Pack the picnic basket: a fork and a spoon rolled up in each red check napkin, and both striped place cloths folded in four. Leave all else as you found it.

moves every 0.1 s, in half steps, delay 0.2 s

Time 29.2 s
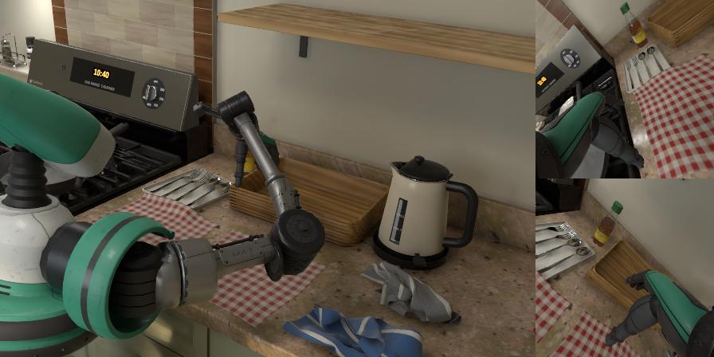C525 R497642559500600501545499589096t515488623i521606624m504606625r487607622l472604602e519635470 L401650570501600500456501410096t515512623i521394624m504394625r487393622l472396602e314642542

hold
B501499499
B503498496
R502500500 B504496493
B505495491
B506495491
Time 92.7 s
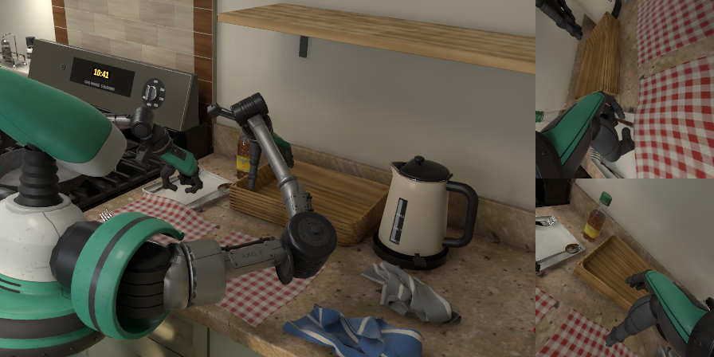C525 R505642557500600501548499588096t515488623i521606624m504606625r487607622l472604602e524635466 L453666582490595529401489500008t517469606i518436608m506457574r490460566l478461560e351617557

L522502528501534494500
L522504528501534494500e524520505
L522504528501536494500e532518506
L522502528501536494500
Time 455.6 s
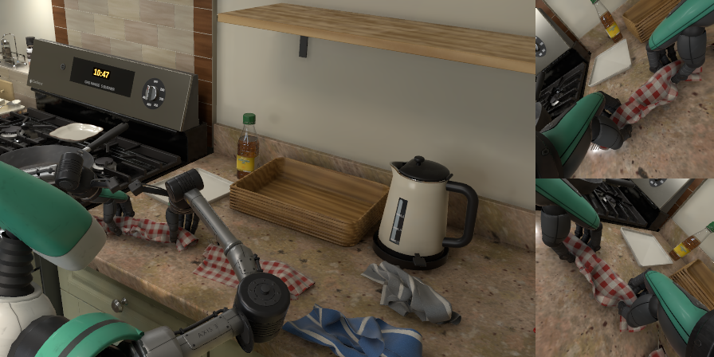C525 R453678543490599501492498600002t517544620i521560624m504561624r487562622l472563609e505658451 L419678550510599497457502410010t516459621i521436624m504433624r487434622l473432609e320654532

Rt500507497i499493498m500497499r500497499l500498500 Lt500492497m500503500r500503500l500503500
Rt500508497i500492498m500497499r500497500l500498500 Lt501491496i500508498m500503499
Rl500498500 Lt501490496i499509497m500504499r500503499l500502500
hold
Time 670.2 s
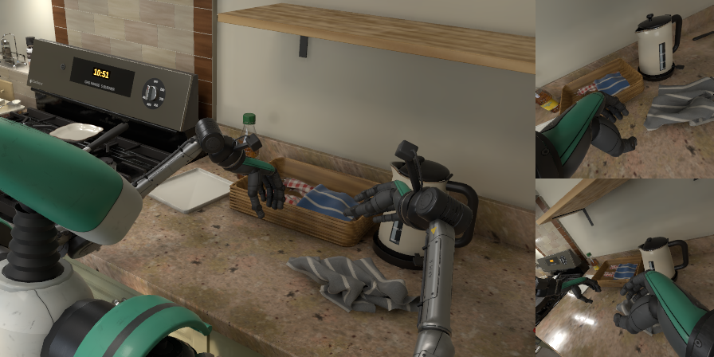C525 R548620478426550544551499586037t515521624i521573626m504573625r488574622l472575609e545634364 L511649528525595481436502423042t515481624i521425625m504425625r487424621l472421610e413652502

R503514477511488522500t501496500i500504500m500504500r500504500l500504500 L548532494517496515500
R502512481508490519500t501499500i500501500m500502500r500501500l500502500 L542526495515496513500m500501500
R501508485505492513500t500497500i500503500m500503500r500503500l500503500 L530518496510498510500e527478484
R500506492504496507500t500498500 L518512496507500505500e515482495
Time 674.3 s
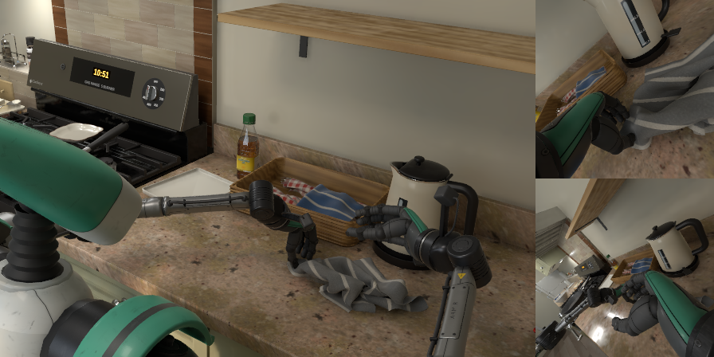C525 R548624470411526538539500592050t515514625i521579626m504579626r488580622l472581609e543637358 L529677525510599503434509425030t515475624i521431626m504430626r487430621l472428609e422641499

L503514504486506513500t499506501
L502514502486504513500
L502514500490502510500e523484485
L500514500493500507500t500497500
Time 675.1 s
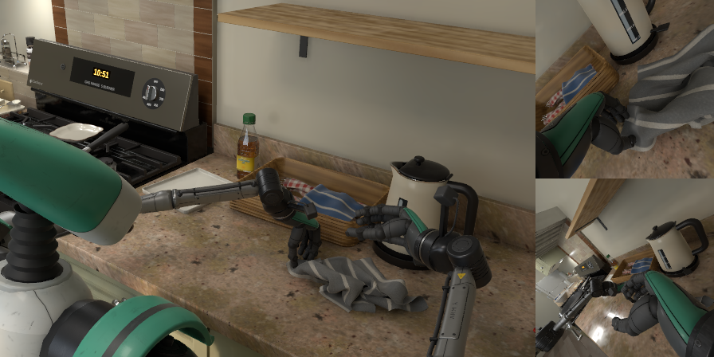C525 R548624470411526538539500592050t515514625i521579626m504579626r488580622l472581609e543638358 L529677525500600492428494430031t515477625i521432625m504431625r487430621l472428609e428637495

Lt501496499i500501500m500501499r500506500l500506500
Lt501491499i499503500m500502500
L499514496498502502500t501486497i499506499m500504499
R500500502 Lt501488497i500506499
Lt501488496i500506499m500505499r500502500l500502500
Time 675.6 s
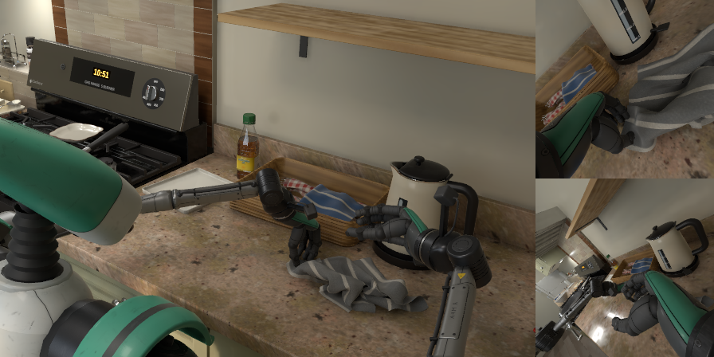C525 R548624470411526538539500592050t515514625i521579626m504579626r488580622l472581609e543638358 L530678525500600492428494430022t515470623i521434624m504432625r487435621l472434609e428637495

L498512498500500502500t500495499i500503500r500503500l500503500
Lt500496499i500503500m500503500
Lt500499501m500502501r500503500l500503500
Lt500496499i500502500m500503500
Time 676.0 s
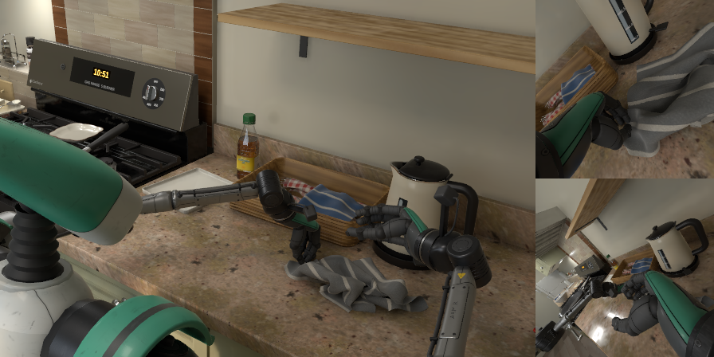C525 R548624471411526538539500592050t515514625i521579626m504579626r488580622l472581609e543638359 L530678525500600493428495431003t516458620i521442622m504437623r487438621l473436609e428638495

Lt500499500i500500501m500502501r500502500l500502500
L498510498500500500500t500496498i500502500m500503500r500502500l500502500
Lt500498500i500501501r500502500l500502500
Lt500496499i500502500m500502500r500502500l500502500
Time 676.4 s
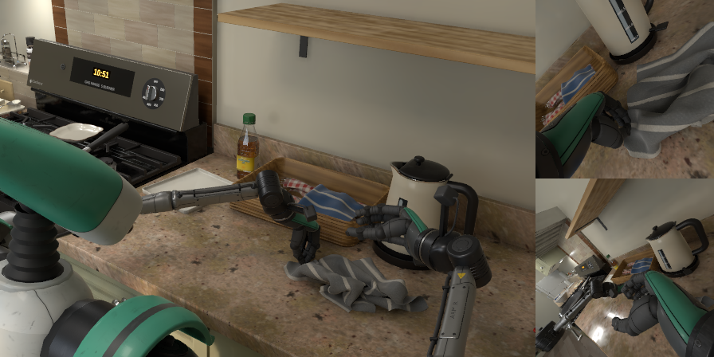C525 R548624471411526538539500592050t515514625i521579626m504579626r488580622l472581609e543638359 L530678525500600493428495431000t516456620i521444623m504440623r487441621l473439609e428638495

Lt500498500r500502500l500502500
Lt501494498i500503500m500502500r500502500l500502500
L498510498500500500500t501497499i500502500r500502500e497498505
Lt501494498i500503500m500502500l500501500
Lt501496499r500502500l500501500
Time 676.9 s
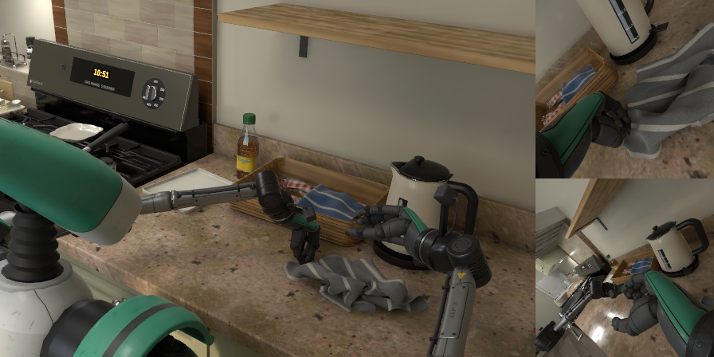C525 R548624471411526538539500592050t515514625i521579626m504579626r488580622l472581609e543638359 L529678525501600493428496431000t516456621i521445623m504443623r487444622l473442609e427638496

L500510500500500502500t499508504i500496502m500498502r500502500l500503500
Lt499505504i500499502m500501502r500505500l500505500
Lt500502502i500499502m500502501r500505500l500505500
L498512498t500497501i500500502m500503501r500505500l500506500
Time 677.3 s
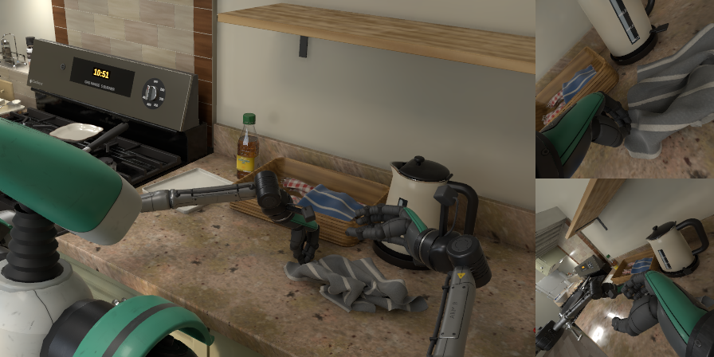C525 R548624471411526538539500592050t515514625i521579626m504579626r488580622l472581609e543638359 L529678525502600494428497431000t515457622i521446623m504444624r487446622l473443609e427637496

L498512498t500496500i500502501m500504500r500504500
Lt500495500i500503501m500504500
Lt500494500i500504500m500505500
L498512498i500505498m500505500
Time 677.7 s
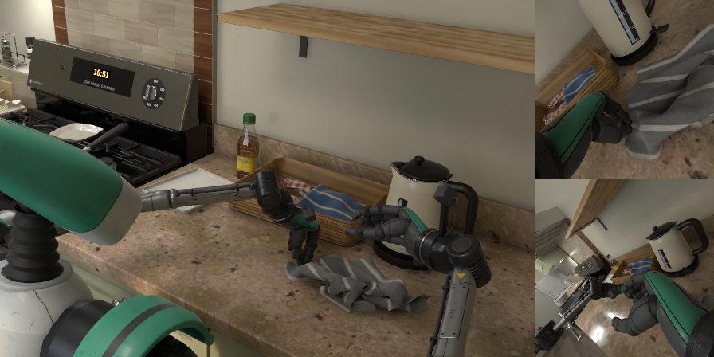C525 R548624470411526538539500592050t515514625i521579626m504579626r488580622l472581609e543638359 L529678525502600494428497431000t515459625i521447625m504447625r487452622l472450610e427637496

L500508498t501494498i500504499m500501500
L500502498t501485495i499510497m500504498
L500494498t502477492i498513495m500506497
L500488500t503475490i498515494
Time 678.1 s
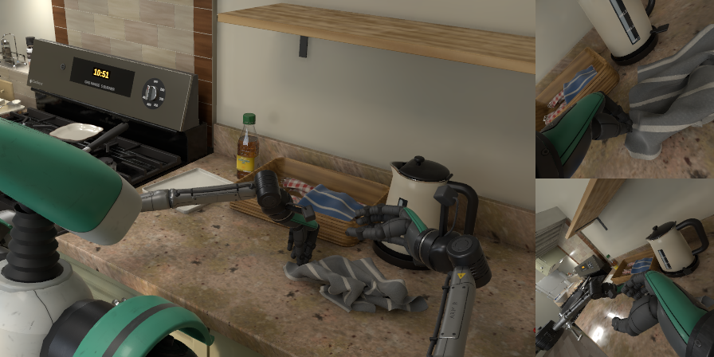C525 R548624471411526538539500592050t515514625i521579626m504579626r488580622l472581609e543638359 L529678525502600494428497431000t515458626i521449626m504451626r487453622l473451609e427637496

L500482500m501506497
L500480498
L500482500
L500482500
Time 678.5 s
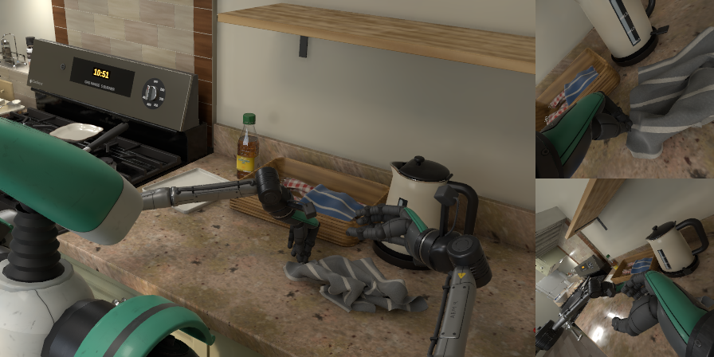C525 R548624471411526538539500592050t515514625i521579626m504579626r488580622l472581609e543638359 L529676525501600494428496431000t513456625i521450625m504451626r487453622l473451609e427636496

L500484500t502501500i501500500m500499500r500496500l500496500
L500488500
L498492500t501500499
Li499500500
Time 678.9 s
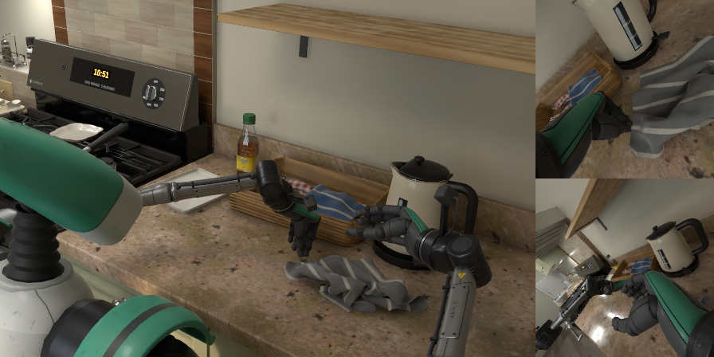C525 R548624471411526538539500592050t515514625i521579626m504579626r488580622l472581609e543638359 L529672525501600494428496431000t514457625i521450626m504451626r487452622l473450609e427634496

hold
Lt501496499
Li500501499m500500499
Lt501496499
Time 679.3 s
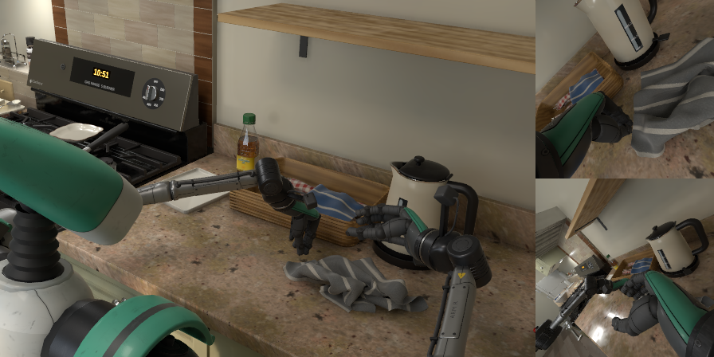C525 R548624471411526538539500592050t515514625i521579626m504579626r488580622l472581609e543638359 L529671525501600494428496431000t514459625i521449626m504450626r487449622l473447609e427634496

hold
hold
hold
Li500499500
Lt501496498
L500498500i501499500
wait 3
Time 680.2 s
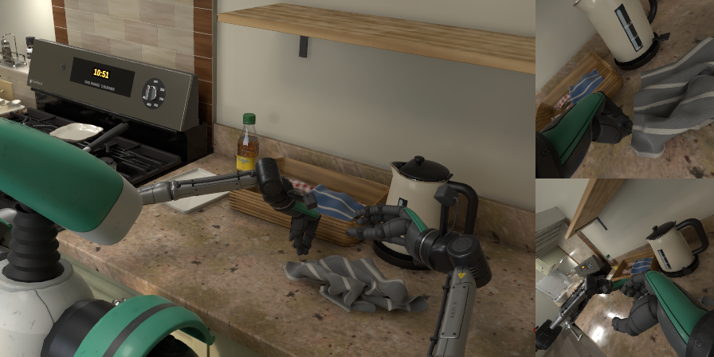C525 R548624471411526538539500592050t515514625i521579626m504579626r488580622l472581609e543638359 L529671525501600494428496431000t514460625i521451625m504450625r487449622l473447609e427634496

Lt501495499
hold
Lt501496499i500498500
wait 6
Lt501497498i501498500
Li501497500
Lt501496498
Lt501494499i500498500m500501500
Lt501495499i500496501
L497500496502498498500t500498499i501495501m500499500r500498500l500498500
L496502493502494498500t500502499i501493500m500496500r500496500l500496500
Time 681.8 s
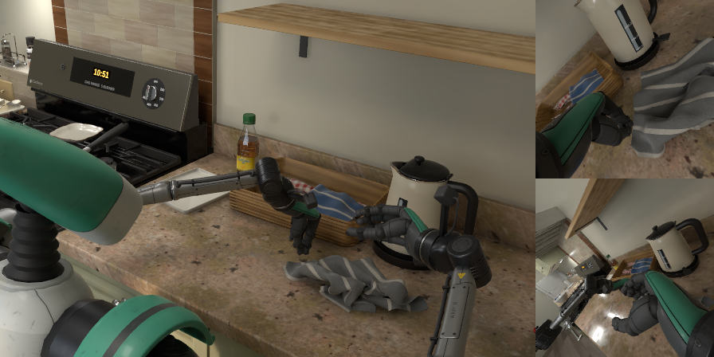C525 R548624471411526538539500592050t515514625i521579626m504579626r488580622l472581609e543638359 L529671525501600494428496431000t514460624i522451625m504450625r487449622l473447609e427634496

L494504489502490498500t500510500i502487501m500490501r500490500l500493500
L493506485504486497500t500504501i500494500m500496501r500497500l500497500
L491506486504484497500t501507501i499492500m500493500r500494500l500494500
L491504486504484497500l500495500
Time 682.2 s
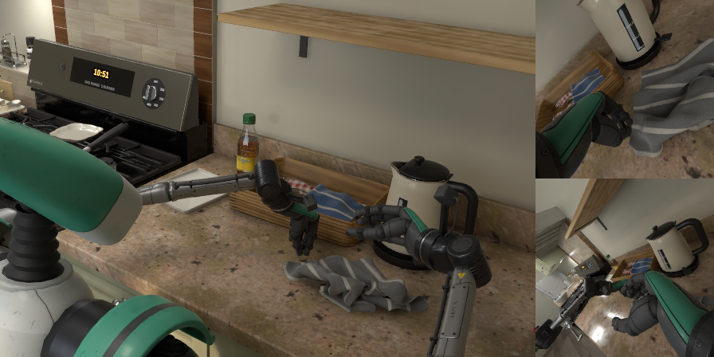C525 R548624471411526538539500592050t515514625i521579626m504579626r488580622l472581609e543638359 L529671524503600495431498428002t514462623i523445626m504446625r487445622l473443609e426634497

L492504483504486497500t501508500i499492500m500490500r500491500l500491500
L493506485504486499500t500502500i500498500m500497500r500497500l500497500
L493508487502488500500t500505500i500495500m500494500r500494500l500494500
L496508489502490500500t501508500i499492500m500491500r500491500l500491500e498496500
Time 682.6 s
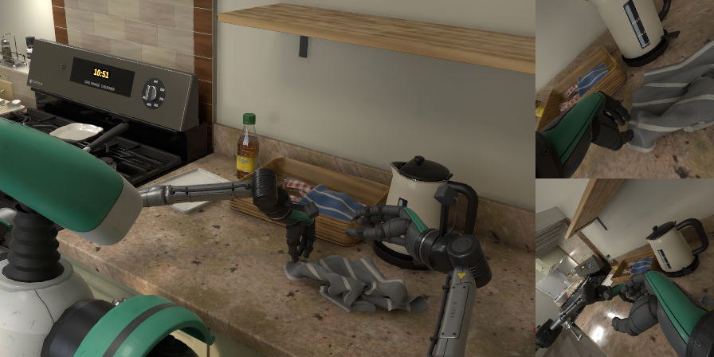C525 R548624471411526538539500592050t515514625i521579626m504579626r488580622l472581609e543638359 L527672521506600498440502420017t514470624i522437626m504438625r487438622l473436610e424635499

L497510495
L500512498m500495500
L500516500t500502500
L500514500
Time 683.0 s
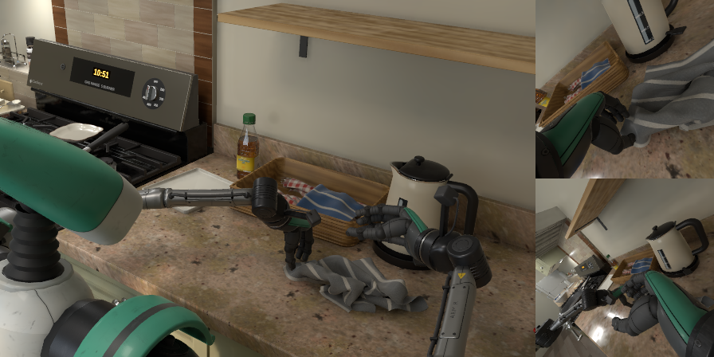C525 R548624471411526538539500592050t515514625i521579626m504579626r488580622l472581609e543638359 L526674519506600500446504416034t515477625i521428626m504428625r487428622l473426610e423635499

L498510500
L498508498
L500508500
L500510500
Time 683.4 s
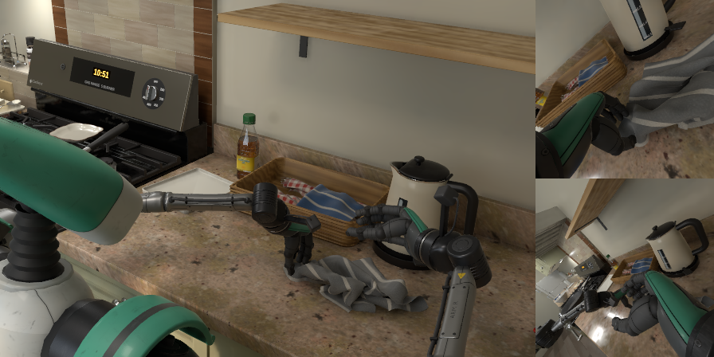C525 R548624471411526538539500592050t515514625i521579626m504579626r488580622l472581609e543638359 L526677519506600500445503416037t515479625i521427626m504427625r487426622l473425610e423637499

hold
L500512500i501500499
Lt500501500
L500512500500500500500
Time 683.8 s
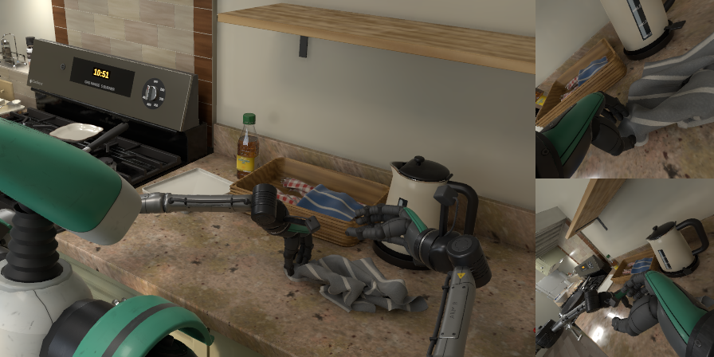C525 R548624470411526538539500592050t515514625i521579626m504579626r488580622l472581609e543637359 L526678519506600500445503416037t515479624i521427626m504427625r487426622l473425610e423637499

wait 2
Li499499500r500502500l499501500
Lt501496500i499502500m500501500r500505500l499505500
Lt501491499i500504500m500503500
Lt501488498i500506499m500503499
Lt501485497i500507499m500505499r500502500l500502500
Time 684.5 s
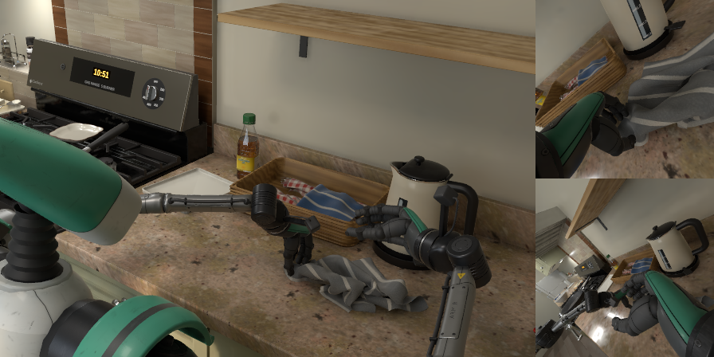C525 R548624470411526538539500592050t515514625i521579626m504579626r488580622l472581609e543638359 L526678518506600500445503416036t515478624i521428625m504427625r487430622l472428610e423637499

Lt501491498r500503500l500503500
Lt500498500r500503500
Lt499503501i500500501m500501501r500504500l500503500
Lt499505502i500499501l500503500
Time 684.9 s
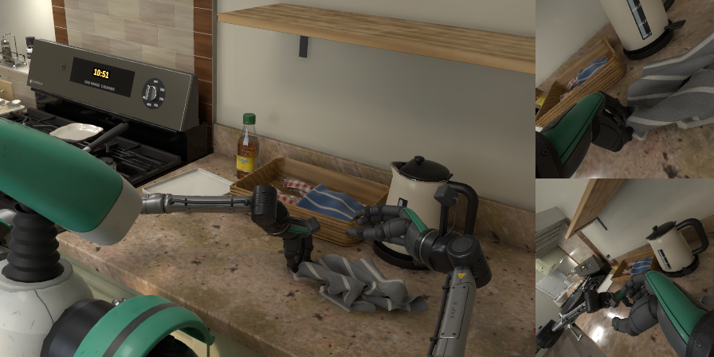C525 R548624471411526538539500592050t515514625i521579626m504579626r488580622l472581609e543638359 L526678519506600500445504416015t516464621i521435624m504433624r487433622l472432610e423637499

hold
Lt500505502i500498501m500499501r500499500l500499500
Lt499507502r500497500l500497500
Lr500496500l500496500
Lt499506501i500500501m500501501r500498500l500498500
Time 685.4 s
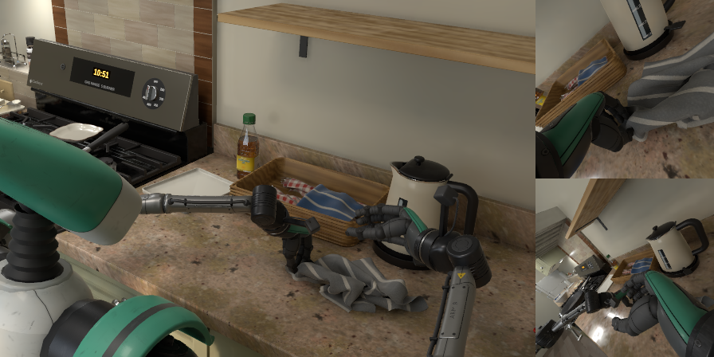C525 R548624471411526538539500592050t515514625i521579626m504579626r488580622l472581609e543638359 L526678519507600500445504416018t516466623i521434625m504433624r487436622l472434610e423637499

Lt499506501
Lt500503501i500502500m500502501r500502500l500502500
Lt500497500i500503499m500501500r500506500l500506500
Lt501490498i500506498m500502499
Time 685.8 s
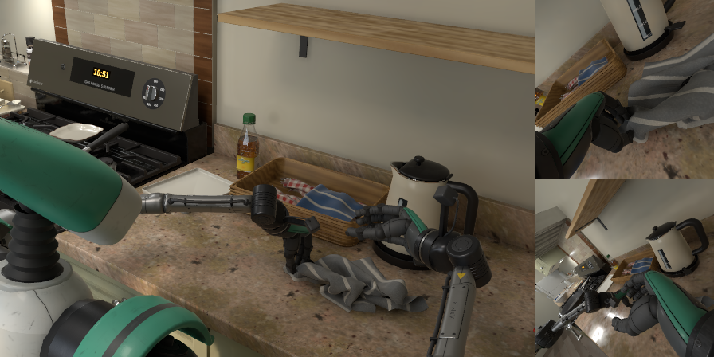C525 R548624470411526538539500592050t515514625i521579626m504579626r488580622l472581609e543638359 L526678519507600500445504416021t515470623i521435626m504434625r487433622l472431610e423637499

Lt501488497i500507498m500502499r500504500
Lt501489497r500502500l500502500
Li500504499m500501500r500502500
Lt500498500i500502500l500502500
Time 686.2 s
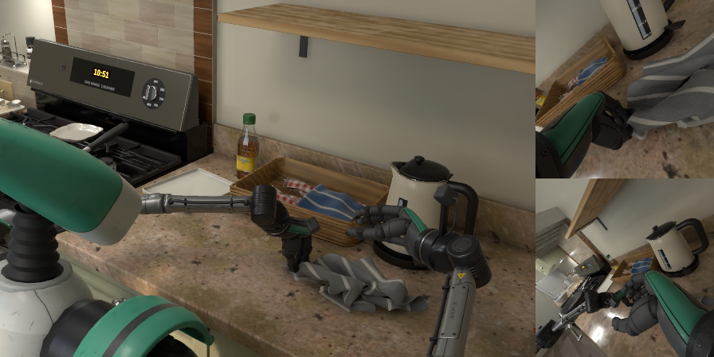C525 R548624471411526538539500592050t515514625i521579626m504579626r488580622l472581609e543638359 L526678519507600500445504416007t516460622i521441624m504437624r487439622l472437610e423637499

Lt500500501i500501500m500500501r500502500
Lt500502501
Lt499503501i500500501r500502500l500502500
Lt499504501
Lt499504501i500499501m500499501
Lt500504501
hold
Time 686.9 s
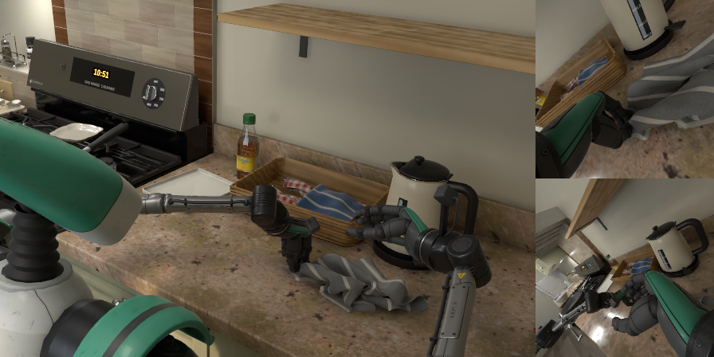C525 R548624471411526538539500592050t515514625i521579626m504579626r488580622l472581609e543638359 L526678519507600501445504416007t516461623i521442624m504438624r487442622l472440610e423637499

Lt500503501i500498500
hold
Lt500504501i500498501r500499500l500499500
Lm500502501r500496500l500496500
Lt500500501i500499500m500499501r500499500l500499500
Lt500493498i500502499m500501500r500501500l500501500
Lt501490497i500504498
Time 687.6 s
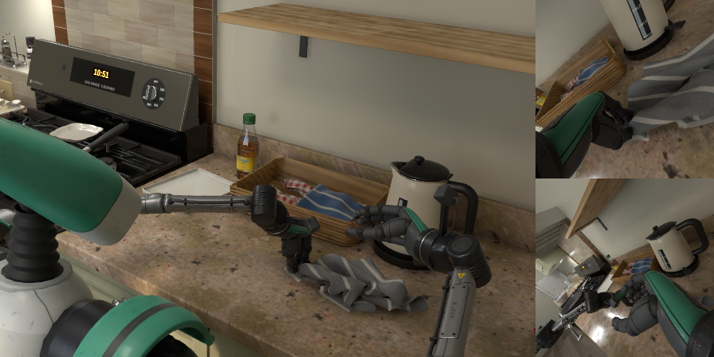C525 R548624470411526538539500592050t515514625i521579626m504579626r488580622l472581609e543638359 L526678519507600500445504416010t516464623i521441625m504439624r487440622l473438610e423637499

Lt501488496i500506498m500502499r500502500l500502500
Lt501488495i500507498m500502499
Lm500502500
Lt501489496
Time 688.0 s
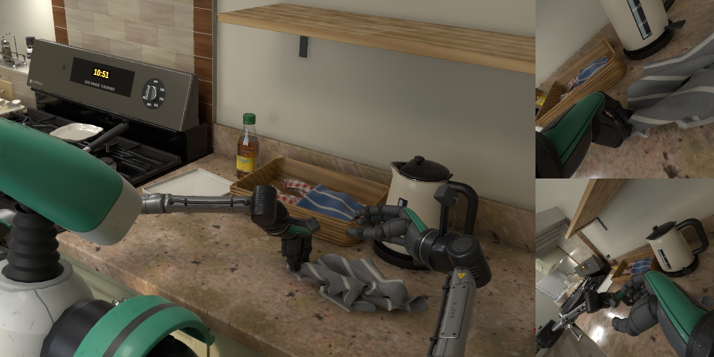C525 R548624471411526538539500592050t515514625i521579626m504579626r488580622l472581609e543638359 L526678519507600500445504416002t516458622i521442624m504440623r487443622l473441610e423637499

hold
Li499507498m500501500
Lt501489496m500502500r500501500l500501500
Li499508498
hold
Lt502488495r500501500l500501500
Li500509497m500502500
Lr500501500l500501500
hold
Lr500501500l500501500
Lt501487495
L500506498
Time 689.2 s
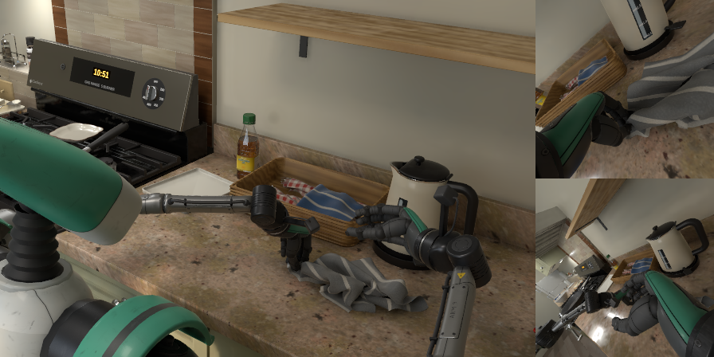C525 R548624471411526538539500592050t515514625i521579626m504579626r488580622l472581609e543638359 L526678519507600500446504416000t516456622i522442624m504444624r487445622l473443610e423637499

L500502500
L500496500i499510497r500501500l500501500
L500490500
L500484498m500501500
L498482498t502488495
L500482500i499511496
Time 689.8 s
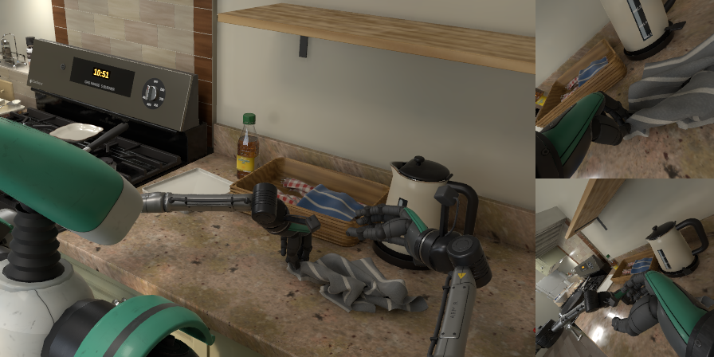C525 R548624471411526538539500592050t515514625i521579626m504579626r488580622l472581609e543638359 L526677519506600500445503416000t515455622i522442625m504445624r487446622l473444610e423637499

L500482502r500501500l500501500
L500482500m500501499
L500482500
L500482500
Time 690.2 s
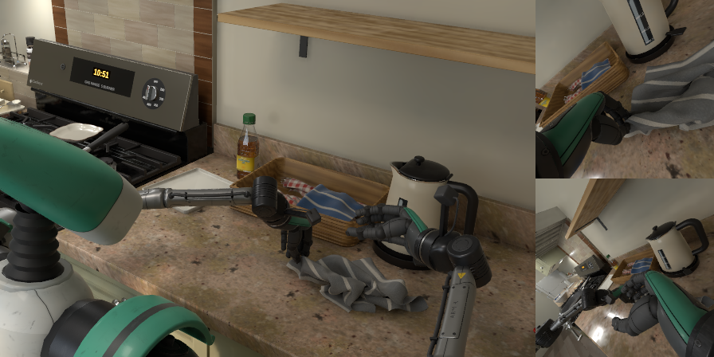C525 R548624471411526538539500592050t515514625i521579626m504579626r488580622l472581609e543638359 L526673519506600500445503416000t515454622i522442625m504445624r487447622l473445610e423635499

L500484500
L498490500
L498494500
L500496500
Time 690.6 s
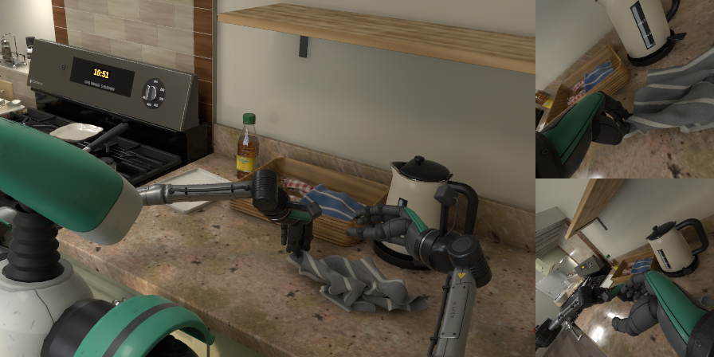C525 R548624471411526538539500592050t515514625i521579626m504579626r488580622l472581609e543638359 L526670519506600500445503416000t515454622i522442625m504445623r487447622l473445610e424634499

hold
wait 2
L498498500
L498494500
L498488500500500498500
